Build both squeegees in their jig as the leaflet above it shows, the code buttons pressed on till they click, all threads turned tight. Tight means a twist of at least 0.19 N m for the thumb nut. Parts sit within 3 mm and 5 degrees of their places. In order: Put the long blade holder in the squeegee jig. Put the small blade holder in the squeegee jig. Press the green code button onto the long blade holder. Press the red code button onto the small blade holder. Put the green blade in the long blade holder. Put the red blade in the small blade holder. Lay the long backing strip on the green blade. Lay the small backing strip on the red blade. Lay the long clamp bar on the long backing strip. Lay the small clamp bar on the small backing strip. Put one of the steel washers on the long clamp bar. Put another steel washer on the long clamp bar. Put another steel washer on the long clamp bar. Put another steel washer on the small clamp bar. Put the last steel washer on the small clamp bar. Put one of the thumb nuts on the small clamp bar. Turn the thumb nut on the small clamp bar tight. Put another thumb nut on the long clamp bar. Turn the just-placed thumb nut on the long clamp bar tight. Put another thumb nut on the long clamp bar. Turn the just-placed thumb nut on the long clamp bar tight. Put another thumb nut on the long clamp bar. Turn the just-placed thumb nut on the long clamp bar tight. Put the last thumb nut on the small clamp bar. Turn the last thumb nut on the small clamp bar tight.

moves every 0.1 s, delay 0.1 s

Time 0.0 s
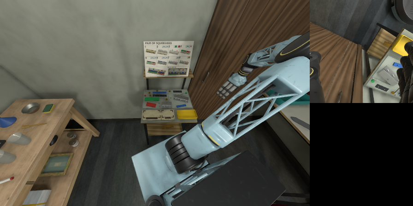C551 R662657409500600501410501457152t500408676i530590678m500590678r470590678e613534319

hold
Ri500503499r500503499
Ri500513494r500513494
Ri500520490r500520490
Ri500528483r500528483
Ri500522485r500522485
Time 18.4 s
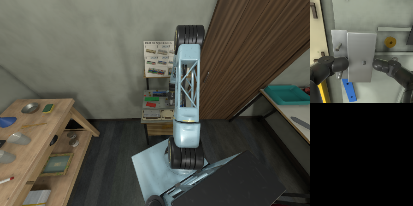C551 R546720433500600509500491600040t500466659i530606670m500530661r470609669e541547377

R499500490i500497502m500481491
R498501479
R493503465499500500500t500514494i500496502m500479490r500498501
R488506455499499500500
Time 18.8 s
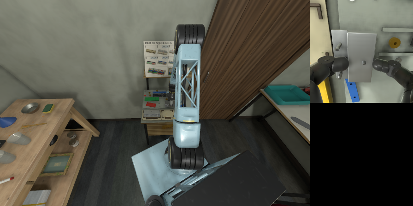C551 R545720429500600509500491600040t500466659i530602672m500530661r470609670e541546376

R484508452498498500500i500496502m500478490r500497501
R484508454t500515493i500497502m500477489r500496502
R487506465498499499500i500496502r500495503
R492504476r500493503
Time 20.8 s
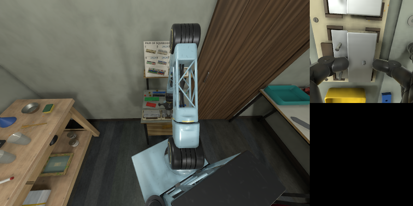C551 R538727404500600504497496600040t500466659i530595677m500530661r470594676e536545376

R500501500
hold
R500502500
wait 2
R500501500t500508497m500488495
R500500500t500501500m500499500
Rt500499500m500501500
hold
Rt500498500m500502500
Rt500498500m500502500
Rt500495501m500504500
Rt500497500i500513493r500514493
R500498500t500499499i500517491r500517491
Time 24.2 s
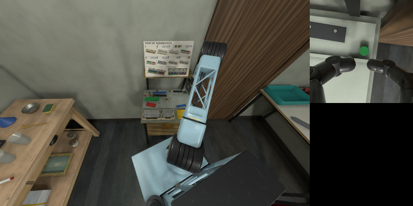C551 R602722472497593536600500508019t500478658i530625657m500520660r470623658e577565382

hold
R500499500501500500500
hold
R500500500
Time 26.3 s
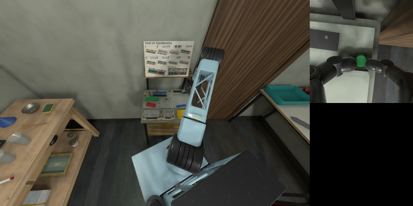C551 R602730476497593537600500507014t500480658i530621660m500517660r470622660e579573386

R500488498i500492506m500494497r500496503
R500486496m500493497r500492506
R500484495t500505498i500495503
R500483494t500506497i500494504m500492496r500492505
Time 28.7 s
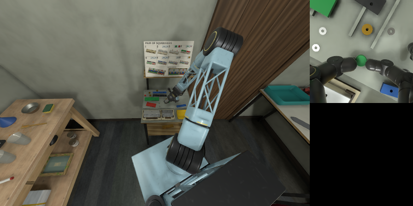C551 R542721432484594531588500548014t500480658i530595676m500517660r470595676e578550371

R449500464500490501500
R448500465500490501500
R449500464500490501500
R451500465500489501500e492506509
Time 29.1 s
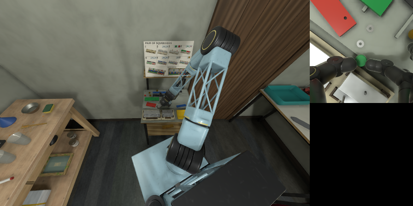C551 R524721419479593529581500559014t500480658i530595676m500517660r470595676e575550372

R454500467500490502500e492507509
R464500474500492502500e491506508
R475499483500495501500e492504506
R487499492e497502503
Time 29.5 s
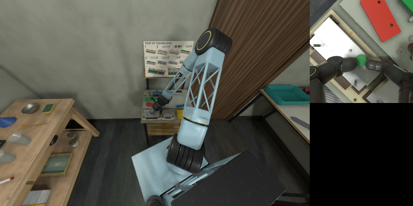C551 R503721404474593526571500570014t500480658i530595676m500517660r470595676e570552376

R496500497500499501500e500502501
Re501501500
hold
hold
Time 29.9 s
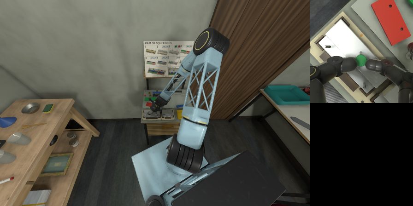C551 R500721402473593526569500572014t500480658i530595676m500517660r470595676e569553376

R495502504
R491504508
R492506507
R497506503
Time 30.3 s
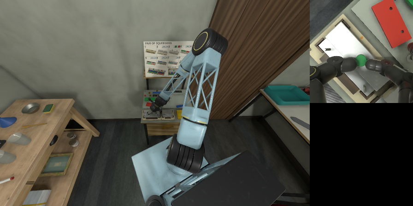C551 R498721403472593526569501572014t500480658i530595676m500517660r470595676e567553378

R501506500
R501505500
R500504500
hold
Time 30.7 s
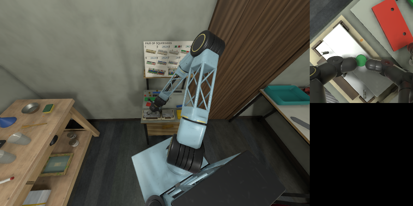C551 R497724404472593526569501572014t500480658i530595676m500517660r470595676e567556380

hold
hold
R500502500
R500505500
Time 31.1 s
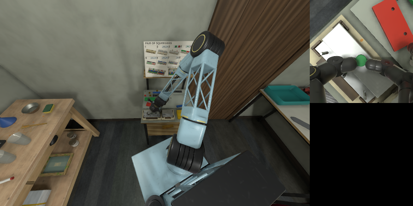C551 R497724404472593526569501572014t500480658i530595676m500517660r470595676e567557380

R500506500
R500506500
R500506500
hold
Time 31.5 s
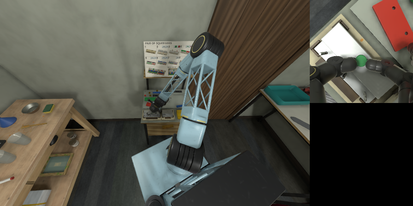C551 R497726404472593526569501572014t500480657i530595676m500518659r470595676e568558381

hold
R500502500
R500499500t500505499m500492498
R500499500t500502499m500497499
R500499500t500500499m500500499
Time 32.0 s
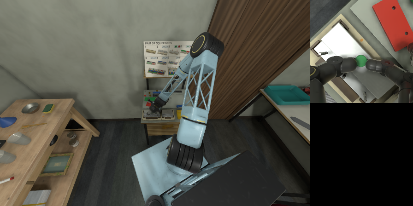C551 R497725404473593526570501572014t500480658i530595676m500517659r470595676e567558381

Rt500499499m500501499
Rt500498499m500502499
Rt500498500m500502500
Rt500497501i500512494m500503501r500512494
Ri500517491m500503501r500520489
Ri500517490r500520488
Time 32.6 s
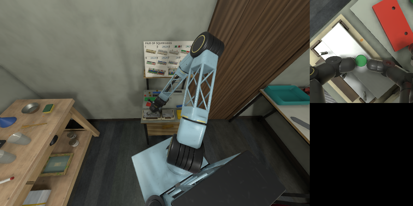C551 R497725404472593526569501572019t500477657i530600674m500520659r470601673e567557381

Ri500516489r500516489
Rt500499500i500514489r500511491
Ri500511492r500508494
Ri500506495
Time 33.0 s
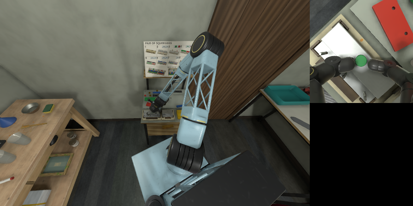C551 R497725404472593526569501572022t500476658i530620661m500522660r470621660e567557381

R500499500500499499500
R500492502501496498500i500501499r500501499
R500485506503492496500t500502500m500499500e483480489
R497488513504486493500i500500501m500498500r500499500e470480492
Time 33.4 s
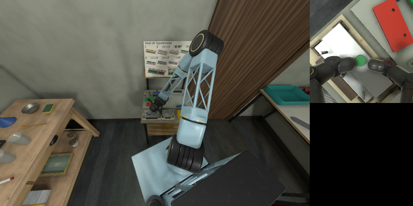C551 R497723404473593526567499574022t500476658i530624657m500522660r470624657e566556380

R492496521505481490500t500503499i500495504m500495499r500495504
R489500526505478489500t500499500i500500499m500500501r500501499
R488500525505478489500t500502499i500499500m500498499r500501500
R490499524505479489500t500500501i500503497m500501501r500503498
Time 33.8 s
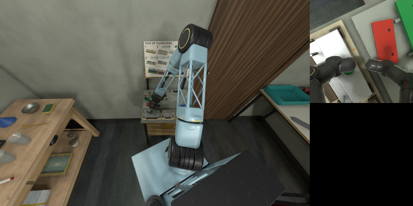C551 R494721413478594526543486589018t500478657i530619662m500519660r470623658e550549378

R490500524504479489500i500506495
R490500524504479489500m500501501
R490499525504478489500i500508493
R489499525504478489500i500503497
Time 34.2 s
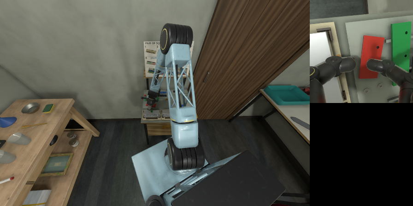C551 R490721423484595525511476596018t500478658i530623659m500519660r470625657e528546376

R489500526504477489500
R488501529503475487500
R487501534503470485500
R483500538503466483500
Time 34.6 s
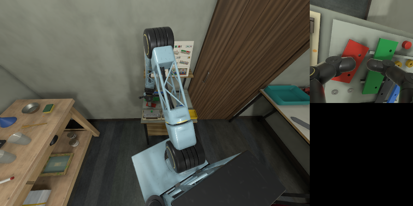C551 R485721435491596525473473592018t500478658i530624657m500520660r470625657e508548374

R482500542502463482500
R482500543501462481500
R482501544500462482500
R484501540500465483500
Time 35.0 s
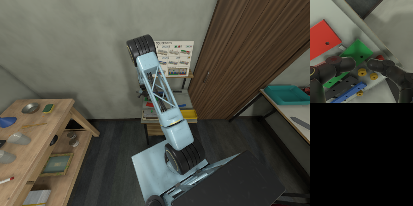C551 R478721452502597525424485563018t500478658i530625657m500520660r470625657e490556372

R489500531500473487500
R492500520500482491500
R496500509500491496500
hold
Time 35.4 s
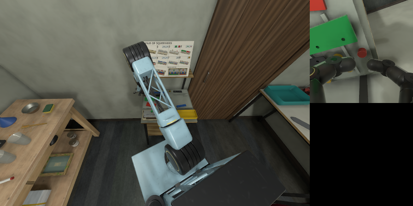C551 R474722463509596526406500533018t500478658i530625657m500520660r470625657e483565375

R500500500
hold
R500503501
R501511504
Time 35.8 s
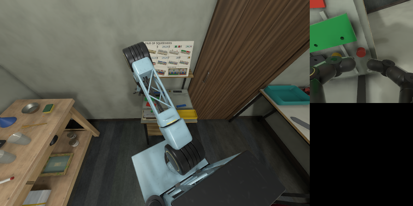C551 R474722464509596526405500532018t500478658i530625657m500520660r470625657e483565375

R502519506
R502521506
R501516505
R500508503
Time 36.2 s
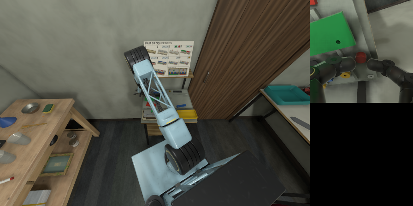C551 R474729466509596526405500532018t500478658i530625657m500520660r470625657e483571378

hold
hold
Rt500503500m500498500
Rt500505500m500495500
Rt500505500
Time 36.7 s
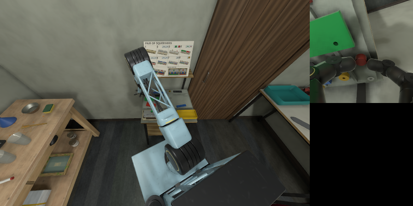C551 R474730466509596526405500532017t500478658i530625657m500519660r470625657e483572379

Rt500501499i500499501m500498499
Rt500502498i500495504m500495497r500497502
Ri500493506r500495504
R500499500t500504498i500492506m500495498r500495505
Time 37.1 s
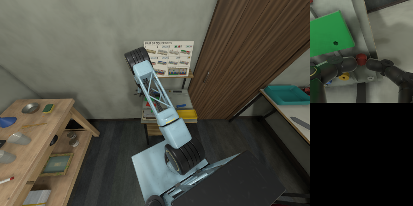C551 R474730466509596526405500532014t500480658i530623658m500517660r470624658e483572379

R500495500i500492506m500494498r500492506
R500491499t500505498i500492506m500493497r500492506
R500487498t500505497i500492505m500492496r500492506
R500486497t500506497i500492505m500491496r500492505
